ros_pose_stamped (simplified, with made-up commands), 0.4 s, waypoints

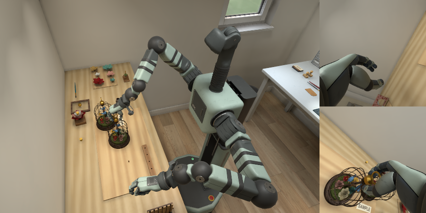R 548 -151 214, -1 -1 -100, 97 -25 -1, 31, tips 12 18 105, 20 61 105, 6 61 105, -9 34 56. L 530 328 304, 42 2 -91, -88 27 -40, 32, tips 12 -17 104, 20 -62 105, 6 -62 105, -8 -33 55. Base. Camera 579 656 1113, -24 -66 -71, -95 30 4
right_pose: {position: {x: 0.5484, y: -0.1509, z: 0.2135}, orientation: {x: -0.790, y: -0.613, z: 0.005, w: 0.000}}
right_gripper: {position: 0.0306}
right_thumb: {thumb_x: 0.0125, thumb_y: 0.0177, thumb_z: 0.1046}
right_index: {index_x: 0.0199, index_y: 0.0609, index_z: 0.1051}
right_middle: {middle_x: 0.0056, middle_y: 0.0610, middle_z: 0.1049}
right_ring: {ring_x: -0.0087, ring_y: 0.0336, ring_z: 0.0555}
left_pose: {position: {x: 0.5298, y: 0.3283, z: 0.3038}, orientation: {x: -0.593, y: 0.776, z: -0.121, w: 0.176}}
left_gripper: {position: 0.0322}
left_thumb: {thumb_x: 0.0124, thumb_y: -0.0170, thumb_z: 0.1042}
left_index: {index_x: 0.0198, index_y: -0.0618, index_z: 0.1054}
left_middle: {middle_x: 0.0056, middle_y: -0.0619, middle_z: 0.1054}
left_ring: {ring_x: -0.0084, ring_y: -0.0335, ring_z: 0.0553}
base: {forward: 0.0000, left: 0.0000, turn_left: 0.000}

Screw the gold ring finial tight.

right_pose: {position: {x: 0.5500, y: -0.1529, z: 0.2129}, orientation: {x: -0.452, y: -0.892, z: 0.004, w: 0.002}}
right_gripper: {position: 0.0309}
right_thumb: {thumb_x: 0.0123, thumb_y: 0.0179, thumb_z: 0.1046}
right_index: {index_x: 0.0199, index_y: 0.0612, index_z: 0.1051}
right_middle: {middle_x: 0.0051, middle_y: 0.0609, middle_z: 0.1049}
right_ring: {ring_x: -0.0088, ring_y: 0.0338, ring_z: 0.0551}
left_pose: {position: {x: 0.5306, y: 0.3286, z: 0.3030}, orientation: {x: -0.594, y: 0.776, z: -0.120, w: 0.176}}
left_gripper: {position: 0.0324}
left_thumb: {thumb_x: 0.0125, thumb_y: -0.0169, thumb_z: 0.1042}
left_index: {index_x: 0.0198, index_y: -0.0619, index_z: 0.1054}
left_middle: {middle_x: 0.0055, middle_y: -0.0618, middle_z: 0.1055}
left_ring: {ring_x: -0.0084, ring_y: -0.0334, ring_z: 0.0553}
